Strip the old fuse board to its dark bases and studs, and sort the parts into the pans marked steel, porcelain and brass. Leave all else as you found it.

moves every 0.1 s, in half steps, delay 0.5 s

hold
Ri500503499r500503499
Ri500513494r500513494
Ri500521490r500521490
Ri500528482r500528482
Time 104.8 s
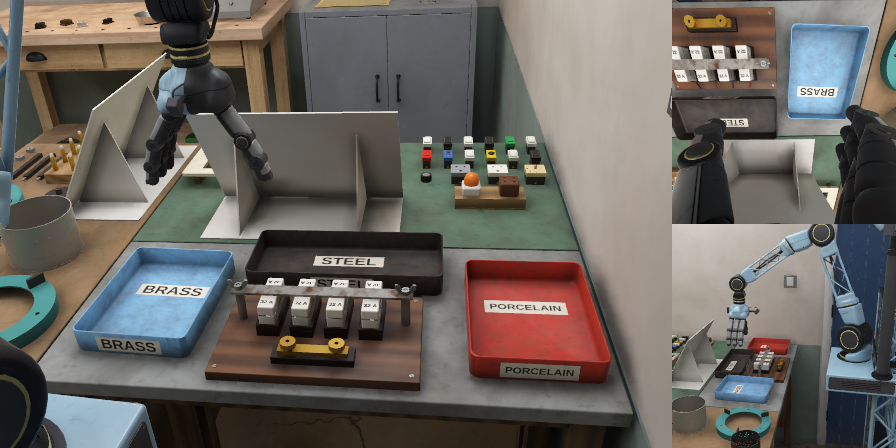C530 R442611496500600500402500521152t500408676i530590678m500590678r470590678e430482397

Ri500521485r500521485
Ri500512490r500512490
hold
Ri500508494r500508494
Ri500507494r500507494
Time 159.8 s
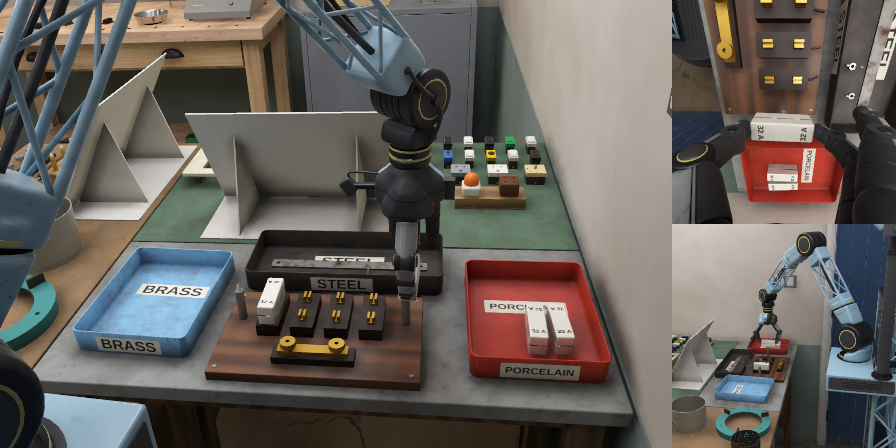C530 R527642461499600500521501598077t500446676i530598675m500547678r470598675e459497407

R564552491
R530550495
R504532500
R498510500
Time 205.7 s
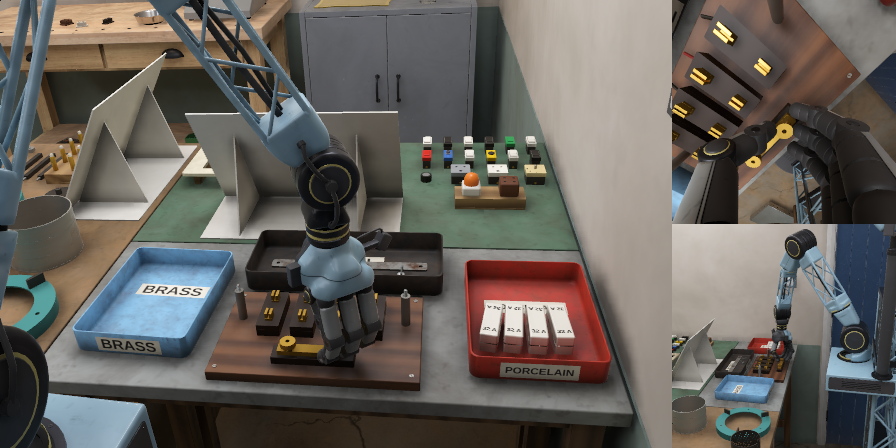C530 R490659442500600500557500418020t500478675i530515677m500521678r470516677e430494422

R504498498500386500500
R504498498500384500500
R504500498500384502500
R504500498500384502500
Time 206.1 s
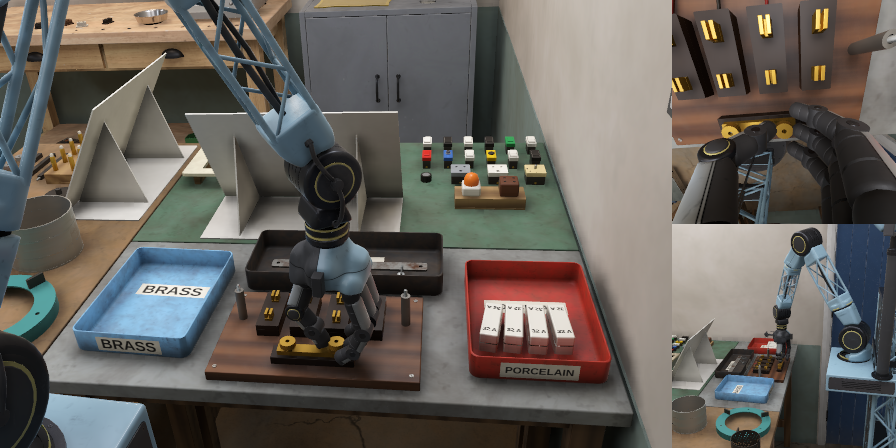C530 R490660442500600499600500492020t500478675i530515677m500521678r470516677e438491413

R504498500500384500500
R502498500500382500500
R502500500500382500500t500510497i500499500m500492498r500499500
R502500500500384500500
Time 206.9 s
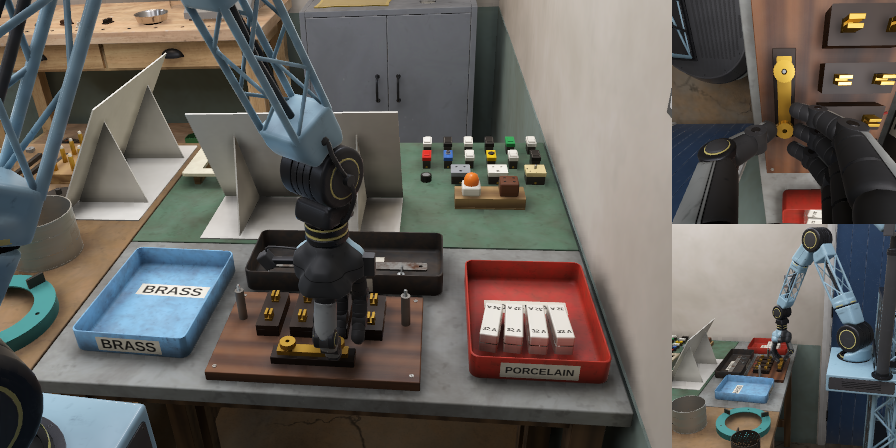C530 R490660442500600500500500600019t500479675i530515677m500522678r470516677e452490399

R498500500500386500500t500506498m500491497
R498502500500388500500t500505498i500501500r500501500
R500502500500390500500t500504499m500492498
R500500498500388500500i500502501m500493498r500502501
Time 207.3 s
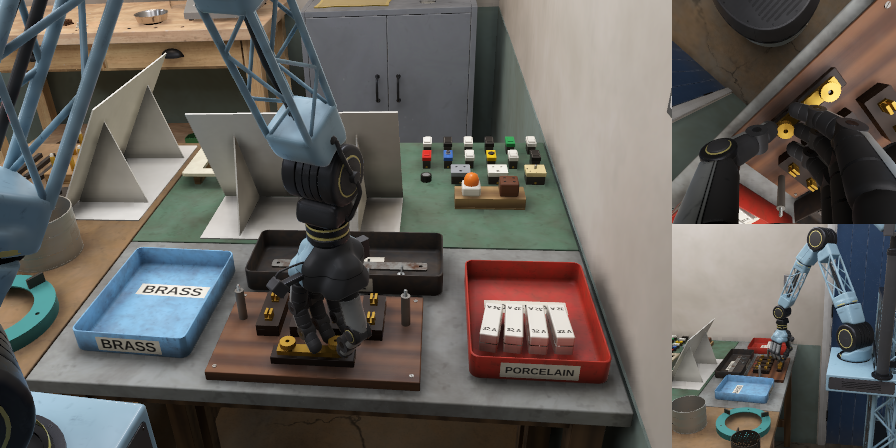C530 R491659442500600500434500575019t500480675i530514676m500523679r470515676e457490394

R500500498500388500500m500492498
R500500498500390500500
R500500498500392500500m500493498
R500500498500392502500t500504499m500494498r500501500
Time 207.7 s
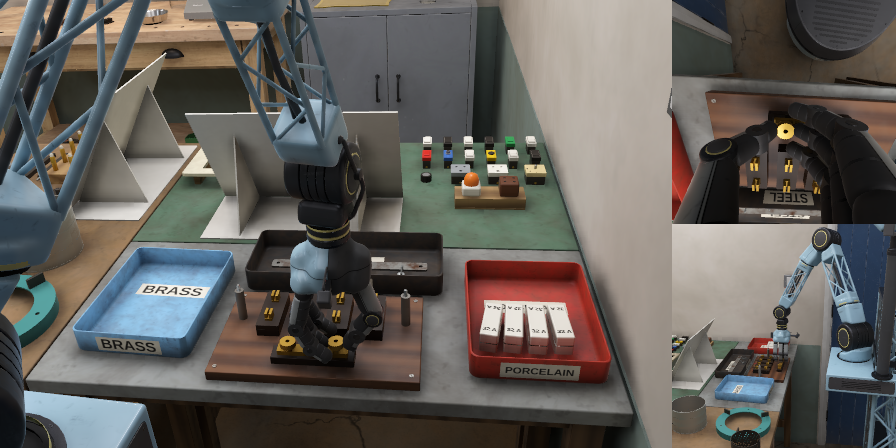C530 R491659442500600500400500495019t500480676i530514676m500522679r470515677e466492386

R500500496500416502500t500503499i500501500
R500496496500456500500t500502499m500495498e523512474
R500492496i500502500r500501500
R500488498t500505498i500501500e508502480
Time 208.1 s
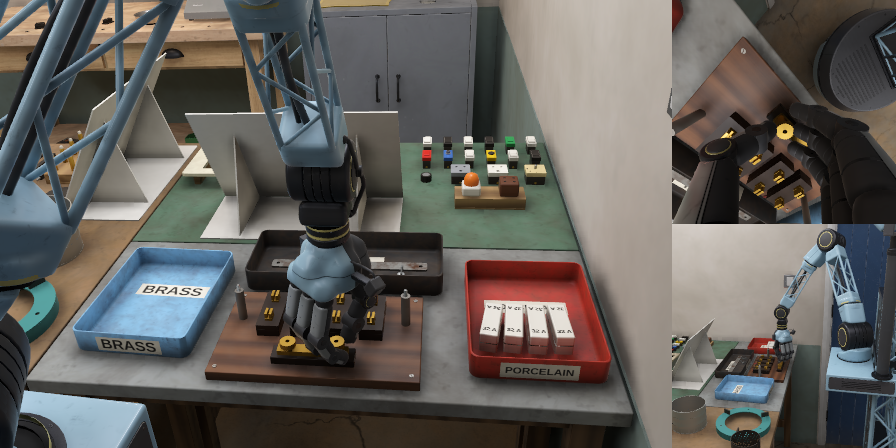C530 R490659442501600500433500426020t500479676i530516677m500522679r470517677e474495378

R500482500t500508498i500499500m500494499r500499500e507502474
R500472500t500510497i500497499m500492498r500497499e507502464
R500474500t500510496i500496499m500491497e505500468
R500484498t500508497m500490497e504502482
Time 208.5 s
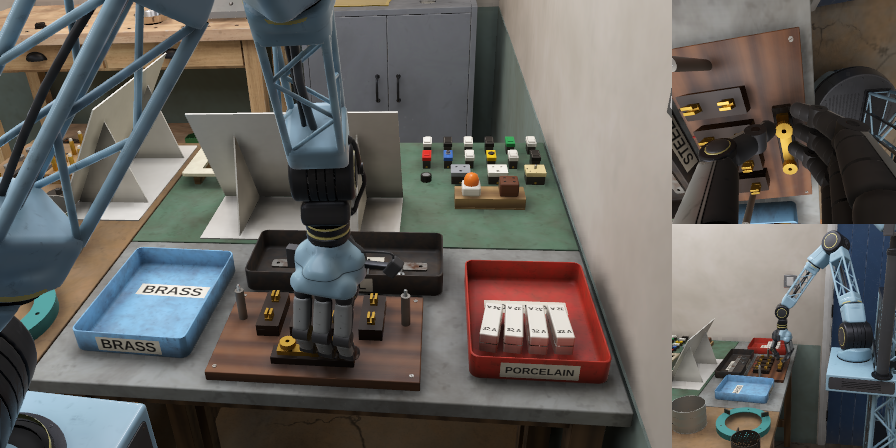C530 R490659442500600500467500406021t500477676i530516677m500521678r470517677e479497373

Rt500505498i500499500m500491497
Rt500503500i500501501m500491498r500501501
Rt500502500i500502501m500492498
R498496502500502500500t500501500i500502501m500493498r500502501
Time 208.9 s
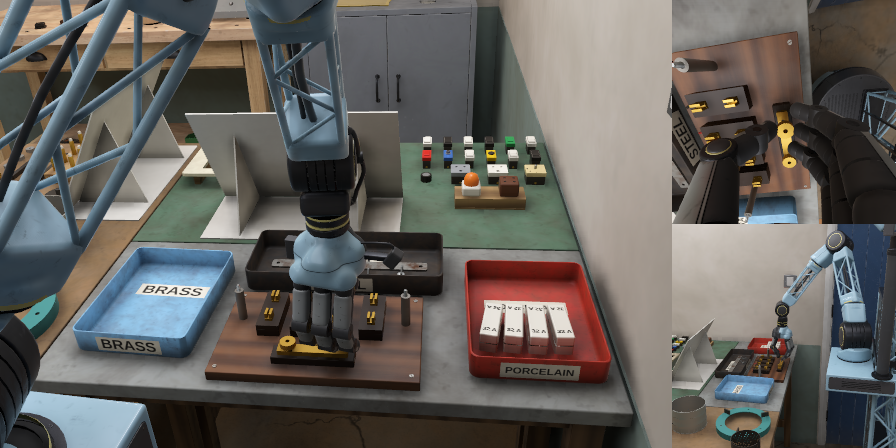C530 R491654441500600500466500406019t500480676i530515677m500523679r470516677e480497366

R490472506500512500500i500502500
R478448512500524500500t500502499m500494498r500502500
R458452525500548500500m500495498
R441476537500570500500t500502499i500501500
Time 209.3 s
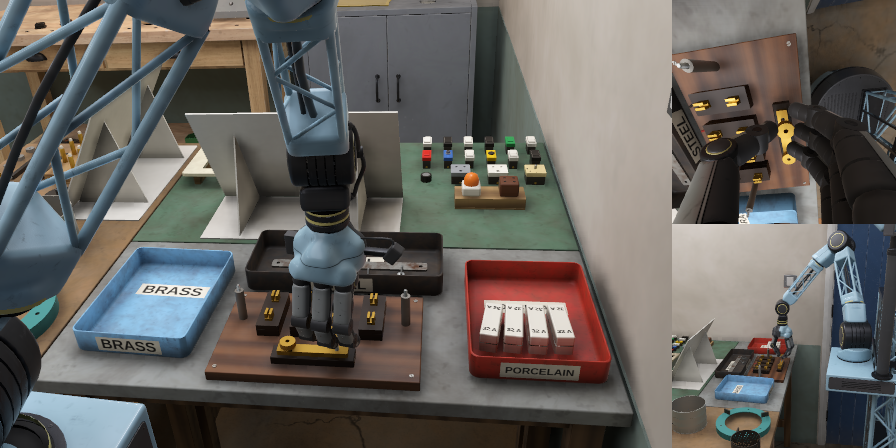C530 R491653441500600500466500406020t500479676i530515677m500523679r470516677e480497365

R433494545500582502500
R431496545500584502500t500504498m500494498r500499500
R433496541500584500500t500507498i500499500m500493498r500498500
R433500543500582500500t500508497i500498499m500492498r500497499
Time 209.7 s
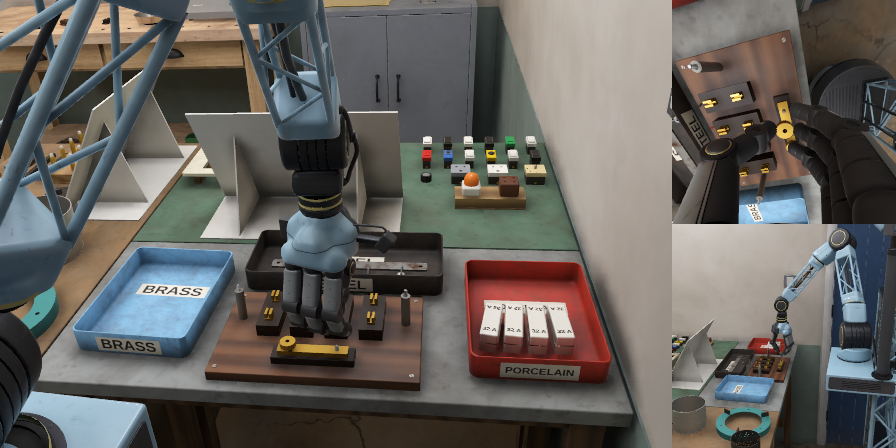C530 R486646444500600500450500413020t500478676i530516677m500522679r470518678e472492366

R431500543500582500500t500509497i500497499r500497499
R433500541500582502500t500507498m500492498r500499500
R433498541500582500500t500505498i500499500
R435498541500580500500t500504499i500501500m500492497r500501500
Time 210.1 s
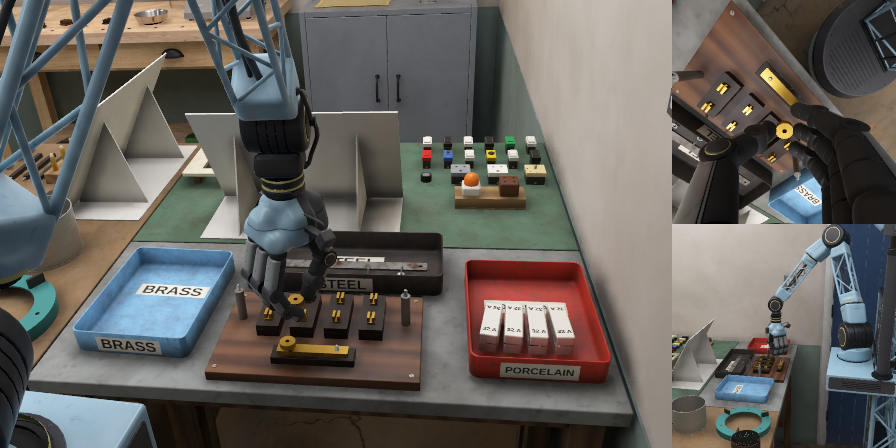C530 R473645453500600500410500456020t500478676i530517677m500522679r470518678e461487378

R435500541500580500500t500502500i500502501m500493498
R435500541500580500500r500502500
R435500541500580500500t500502500m500494498
R433498541502578500500t500502499
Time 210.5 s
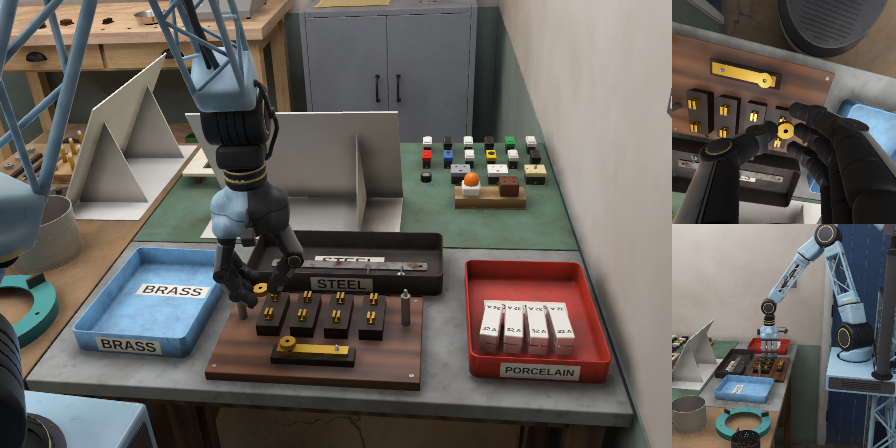C530 R459645461500600500401500512019t500480676i530514677m500523679r470516677e451486389

R435500539502578502500r500501501
R435500539502578502500i500501501m500495499
R435502541500580500500i500501500
R435512541500578500500
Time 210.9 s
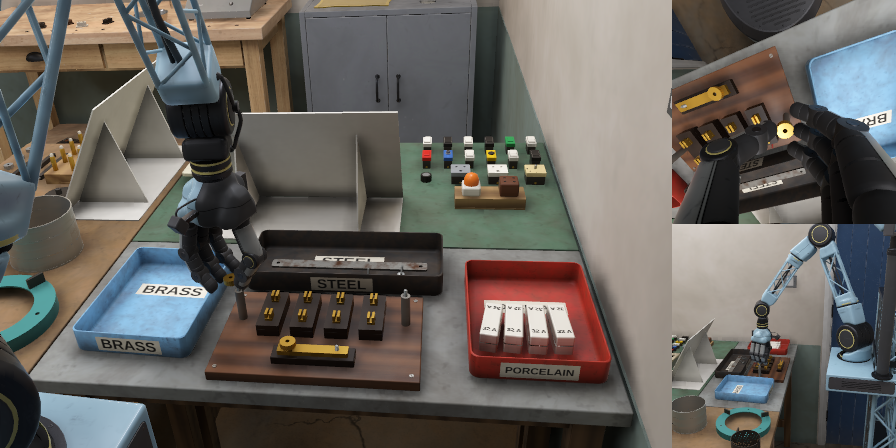C530 R447645468500600499419501558020t500479676i530516677m500522679r470517677e444485396

R435522539500578500500
R443534535500570502500e471520553
R460546525502546500500e483524552
R482550512502524500500e495524544
